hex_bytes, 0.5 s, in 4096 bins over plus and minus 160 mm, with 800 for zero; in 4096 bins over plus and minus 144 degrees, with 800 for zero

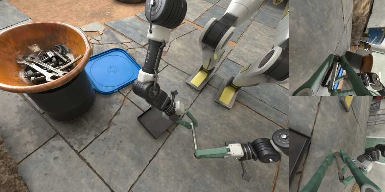R 290 660 279, 79 58 -22, 59 -81 -1, 23. L 298 659 137, -91 41 1, -41 -91 1, 22. Camera 747, 7 83 55, 100 -8 0

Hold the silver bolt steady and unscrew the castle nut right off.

81E7978568268057F6FEF7FC7808378227FF7FFFFF
